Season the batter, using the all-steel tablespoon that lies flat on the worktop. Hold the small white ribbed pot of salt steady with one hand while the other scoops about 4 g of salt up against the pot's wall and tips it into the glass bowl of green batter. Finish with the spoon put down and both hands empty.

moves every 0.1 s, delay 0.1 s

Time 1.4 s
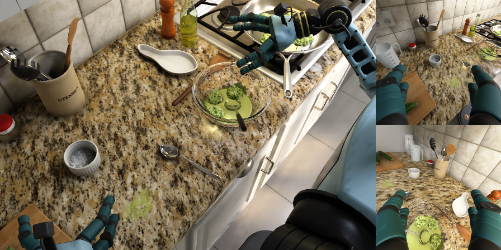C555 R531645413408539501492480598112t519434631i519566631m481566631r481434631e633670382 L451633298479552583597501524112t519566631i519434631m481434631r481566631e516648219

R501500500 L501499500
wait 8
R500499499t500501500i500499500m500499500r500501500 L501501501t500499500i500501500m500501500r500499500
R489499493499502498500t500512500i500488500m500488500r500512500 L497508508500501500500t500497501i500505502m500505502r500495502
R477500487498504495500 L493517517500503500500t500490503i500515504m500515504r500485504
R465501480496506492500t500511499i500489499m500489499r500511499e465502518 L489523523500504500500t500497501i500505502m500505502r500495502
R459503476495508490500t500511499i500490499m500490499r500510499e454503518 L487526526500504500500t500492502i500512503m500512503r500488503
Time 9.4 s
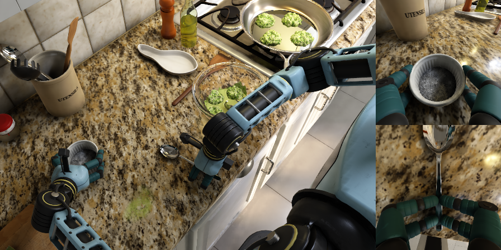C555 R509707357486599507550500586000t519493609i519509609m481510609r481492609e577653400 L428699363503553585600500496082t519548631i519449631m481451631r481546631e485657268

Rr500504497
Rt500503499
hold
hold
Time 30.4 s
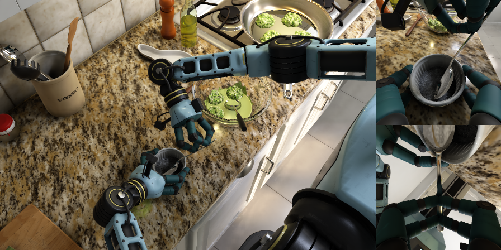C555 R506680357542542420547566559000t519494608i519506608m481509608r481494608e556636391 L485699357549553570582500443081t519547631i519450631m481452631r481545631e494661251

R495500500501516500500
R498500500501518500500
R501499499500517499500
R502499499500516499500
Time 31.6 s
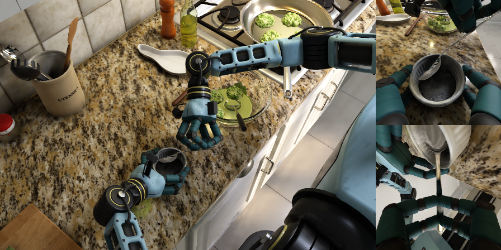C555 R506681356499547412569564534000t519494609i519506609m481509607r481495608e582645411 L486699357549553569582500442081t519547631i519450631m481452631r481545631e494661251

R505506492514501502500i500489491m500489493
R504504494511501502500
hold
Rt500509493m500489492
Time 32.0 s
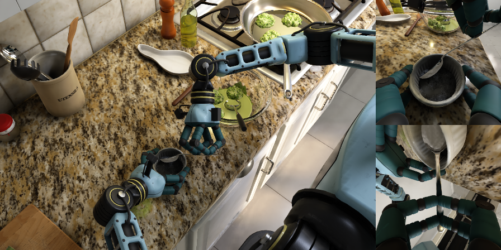C555 R507683354498557418568562540000t519494609i519505609m481508608r481495608e583643413 L486699357549553569582500442081t519547631i519450631m481452631r481545631e494661251

hold
hold
hold
hold
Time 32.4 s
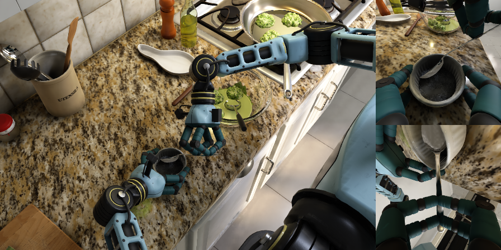C555 R507683354498557418568561541000t519494609i519505609m481509608r481495608e583643413 L486699357549553569582500442081t519547631i519450631m481452631r481545631e494661251

hold
hold
hold
hold
hold
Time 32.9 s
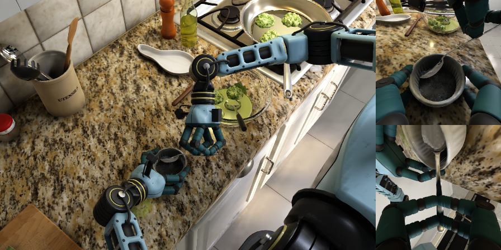C555 R507683354498557418568561541000t519494609i519505609m481509608r481495608e583643413 L486699357549553569582500442081t519547631i519450631m481452631r481545631e494661251

hold
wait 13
Lt500481498i500534498m501532497r501474496
hold
hold
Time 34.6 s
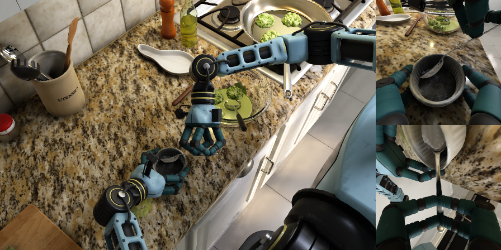C555 R507683354498557418568561541000t519494609i519505609m481509608r481495608e583643413 L486699357549553569582500442081t519547630i519450632m481452631r481545631e494661251

hold
hold
hold
hold
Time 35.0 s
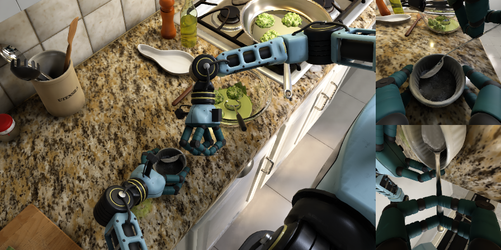C555 R507683354498557418568561541000t519494609i519505609m481509608r481495608e583643413 L486699357549553570582500443081t519547630i519450632m481452631r481545631e494661251

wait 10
R502502496506501501500
R503505492513501502500
R503508488518501503500
R504509487520501504500
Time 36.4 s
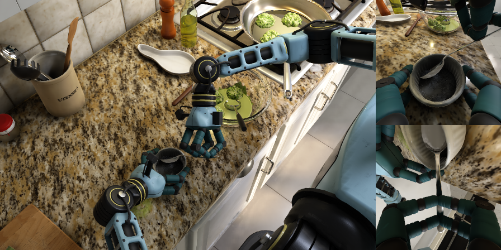C555 R507685351497567426567557548000t519494609i519505609m481508608r481495608e583642413 L486699357549553570582500443081t519547630i519450632m481452631r481545631e494661251

R504509488521500504500
R504508489521499504500r500509492
R504508490521498504500
R504508491521497505500 L501500499
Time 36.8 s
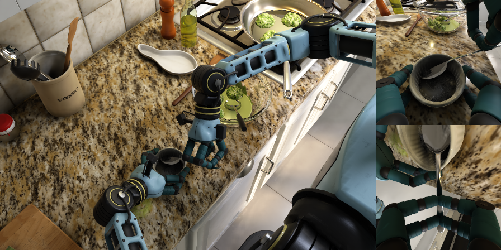C555 R508688348495582443563547562000t519494609i519506609m481508607r481495608e580638414 L486699357549553570582500443081t519547630i519450632m481452631r481545631e494661251

R505507493521496505500
R505506495521496506500
R505506496520495506500
R505505497520494505500r500509492
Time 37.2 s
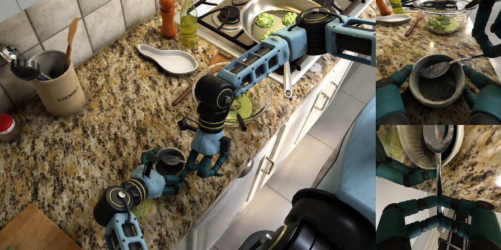C555 R509691347492593463558535574000t519494609i519506609m481508607r481495608e575634413 L486699357549553570582501443081t519547630i519450632m481452631r481545631e494661251

R505504497520494504500e480484492
R504503496520495502500
R504502496521495501500t500508494
R503501497521495501500
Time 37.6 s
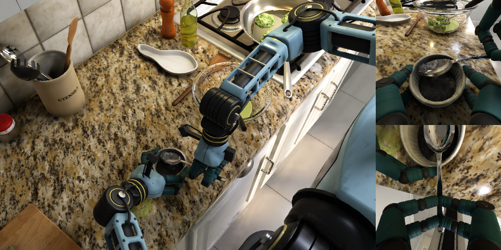C555 R510693346492598484552518584000t519494608i519505609m481507607r481495608e568629410 L486699357549553570582501442081t519547630i519450632m481452631r481545631e494661251

R503501498521494500500
R503501498521495500500
R503501498521495502500
R504502499522496504500
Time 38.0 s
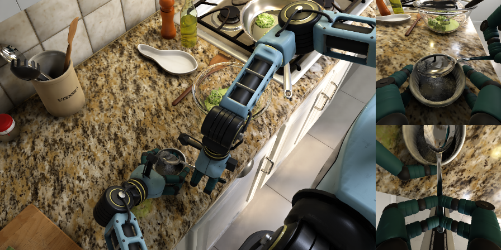C555 R511693346491599507547498588000t519494608i519505609m481507607r481495608e560625404 L486699357549553570582501442081t519547630i519450632m481452631r481545631e494661251

R504502501523497505500
R504502502523497505500
R503501502517498504500
R502500500
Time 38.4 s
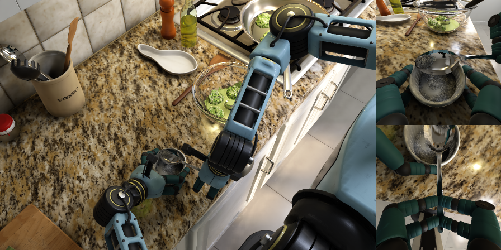C555 R511694347486595529545480587000t519494608i519505609m481507607r481495608e554622396 L485699356549553570582501442081t519547630i519450632m481452631r481545631e494661251

hold
hold
hold
Li501533497m501531497r501473497
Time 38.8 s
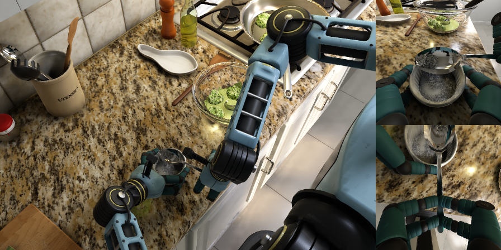C555 R511694347486594531545478587000t519494608i519505609m481507607r481495608e554622395 L485699357548553570582501443081t519547630i519450632m481452631r481545631e494661251

hold
hold
hold
hold
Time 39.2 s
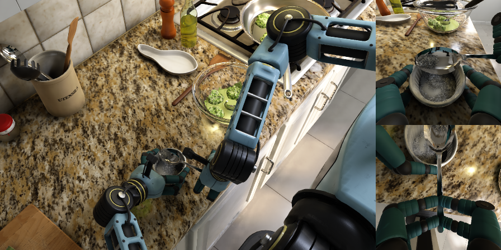C555 R511694347486594531545479587000t519494608i519505609m481507607r481495608e553622395 L485699357548553570582501443081t519547630i519450632m481452631r481545631e494661251

R500493500496503504500
R499487501493507508500
R498483502491512510500
R498483503491515510500
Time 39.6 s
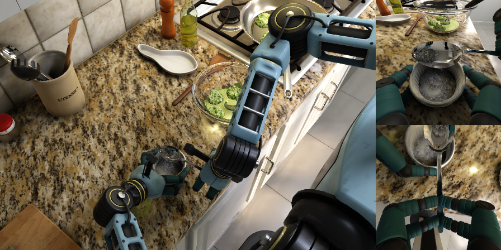C555 R511690347480595525553489584000t519494608i519505609m481507607r481495608e555621398 L485699357549553570582501443081t519547630i519450632m481452631r481545631e494661251

R497483504493517508500
R496484505495519507500
R496485506496521506500
R496486507497523505500
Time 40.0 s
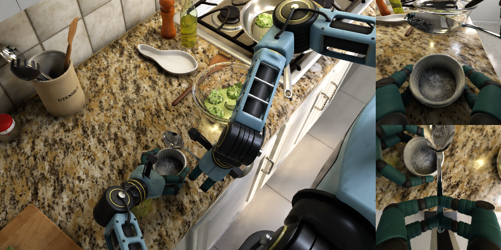C555 R509685349478595524571498571000t519494608i519505609m481507607r481495608e557621401 L485699356548553570582501443081t519547630i519450632m481452631r481545631e494661251

R496487508497524504500
R495487509498524503500
R495487509498524503500
R495487509498524503500
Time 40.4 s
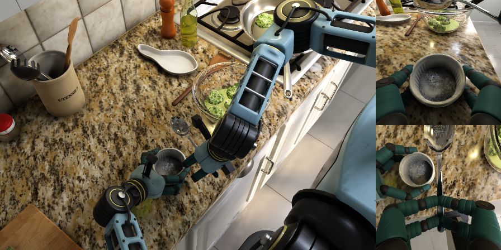C555 R507681352482595527587503549000t519494608i519505609m481507607r481495608e557621401 L485699357548553570582501443081t519547630i519450632m481452631r481545631e494661251

R496488510499524503500
R496489512499524502500
R497491514499524502500
R497492516499524501500
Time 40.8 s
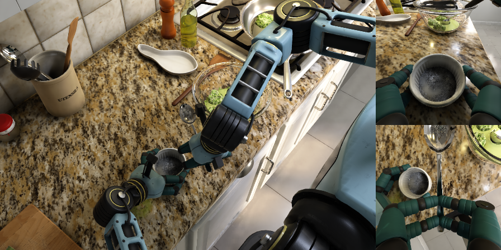C555 R506678355487595529596506527000t519494608i519505609m481507607r481495608e557621401 L485699356548553570582501443081t519547630i519450632m481452631r481545631e494661251

R498493517499525501500
R498494518499525501500e501497502
R499495518499525500500e500492502
R498495519500524500500e500488503
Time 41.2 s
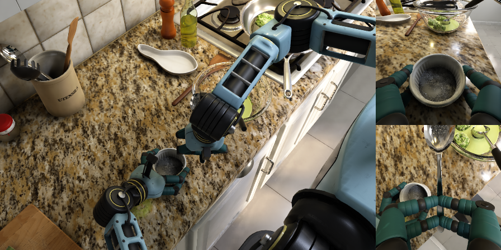C555 R505676361494595530600507498000t519494608i519505609m481507607r481495608e558620402 L485699356548553570582501443081t519547630i519450632m481452631r481545631e494661251

R499495519500524500500e500487503
R499495519500524500500e501487504
R499495520499524501500e502489505
R499495520498524501500e504495506
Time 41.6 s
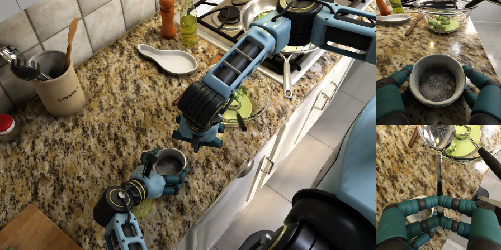C555 R504675367502595530596507471000t519494608i519505609m481507607r481495608e558616403 L485699356548553570582501443081t519547630i519450632m481452631r481545631e494661251

R501494520497523502500 L501499500
R503493520495522503500
R507492519493520505500
R509491519491519506500
